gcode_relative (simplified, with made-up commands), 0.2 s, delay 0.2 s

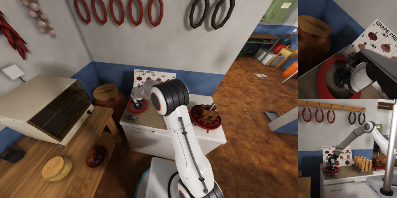R 636 415 898, 1 0 -100, 97 26 1, 27, tips 21 41 176, 34 90 178, 9 89 177, -14 61 79, -31 59 72. Base. Head 12 46. Camera 21 175 1636, 68 14 -72, 20 -98 0

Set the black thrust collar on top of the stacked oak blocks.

G91 G1 X-0.7 Y-3.4 Z20.6 A0.0 B0.1 C-0.3 S12.5
